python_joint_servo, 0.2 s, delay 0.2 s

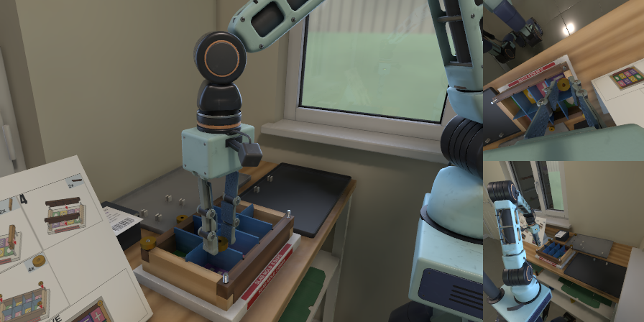R joints -32 20 6 109 -3 51 -128, 387 268 930, 0 -1 -100, 21 98 -1, 27. Torso joints 302. Base. Camera 128 668 1237, 45 -82 -35, -87 -49 2
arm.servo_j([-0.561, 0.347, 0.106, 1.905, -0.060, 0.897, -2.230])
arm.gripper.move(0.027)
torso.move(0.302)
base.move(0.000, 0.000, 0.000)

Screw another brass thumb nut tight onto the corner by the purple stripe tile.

arm.servo_j([-0.577, 0.370, 0.142, 1.949, -0.075, 0.838, -2.276])
arm.gripper.move(0.021)
